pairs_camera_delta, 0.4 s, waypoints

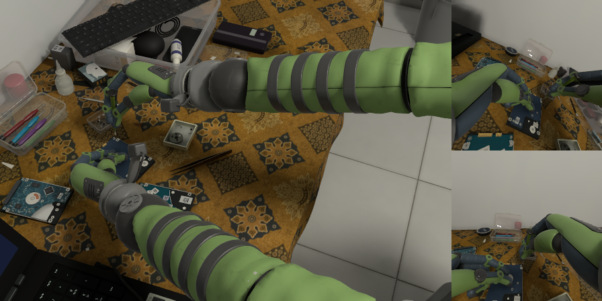R -188 -54 878, -59 54 60, -57 -80 17, 0, tips 15 38 146, 23 46 143, 5 53 144. L -190 13 882, 9 -28 96, 100 4 -8, 0, tips 15 -33 146, 21 -50 144, 0 -33 81. Camera 1453, 0 -63 -78

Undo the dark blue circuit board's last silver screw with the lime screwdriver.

R: position x=-3 y=+5 z=-1 rotation rx=-0.7 ry=+6.9 rz=+9.4 thumb thumb_x=+2 thumb_y=+19 thumb_z=-3 index index_x=-2 index_y=-7 index_z=-3 middle middle_x=+0 middle_y=-15 middle_z=-8 | L: position x=-1 y=+2 z=+2 rotation rx=-0.2 ry=-0.2 rz=+0.1 thumb thumb_x=-4 thumb_y=+2 thumb_z=+0 index index_x=+0 index_y=+0 index_z=+0 middle middle_x=+1 middle_y=+0 middle_z=+1
